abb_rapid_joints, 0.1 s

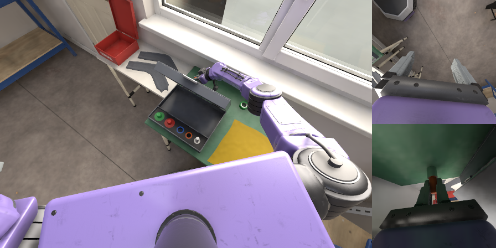R joints 63 21 87 31 -38 -37 -56, 718 -195 45, 49 48 -73, -69 72 0, 17. L joints 153 1 -65 118 47 -62 -65, 266 556 347, 0 0 -100, 0 100 0, 94. Torso joints 829. Base. Head -11 66. Camera 109 -12 762, 40 -8 -91, -20 -98 0
T_ROB_R: MoveAbsJ [63.2,21.0,86.5,30.8,-37.5,-36.6,-56.4], vmax, fine, tool0;
T_ROB_R: g_MoveTo 17.1;
T_ROB_L: MoveAbsJ [153.2,1.1,-65.1,118.2,46.9,-61.9,-65.2], vmax, fine, tool0;
T_ROB_L: g_MoveTo 94.0;
Set_torso [829.1];
Set_base [0.0,0.0,0.0];
Set_head [-11.4,66.0];

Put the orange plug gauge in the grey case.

T_ROB_R: MoveAbsJ [66.6,25.7,82.5,39.6,-39.9,-34.2,-50.7], vmax, fine, tool0;
T_ROB_R: g_MoveTo 0.0;
T_ROB_L: MoveAbsJ [153.3,1.0,-65.1,118.3,46.9,-61.9,-65.3], vmax, fine, tool0;
Set_base [-0.2,0.0,0.0];
